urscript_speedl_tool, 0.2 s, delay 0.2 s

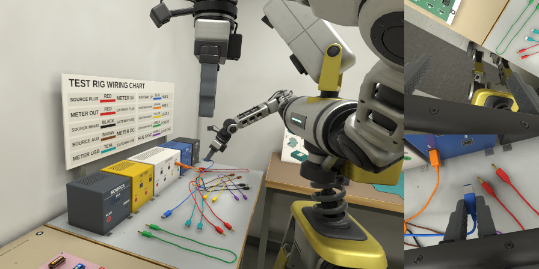R 53 359 1156, -47 87 16, 33 0 94, 14. L 12 30 393, 0 100 0, 7 0 100, 110. Base. Camera 453, 1 20 98, 100 -6 0

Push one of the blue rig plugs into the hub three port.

speedl(in_tool([0.074, 0.002, 0.111, 0.00, 0.00, 0.00]), a=5) # right
rq_move(255) # right
speedl(in_tool([0.000, 0.000, 0.000, 0.00, 0.00, 0.00]), a=5) # left
rq_move(0) # left
set_base([0.000, 0.000, 0.00])
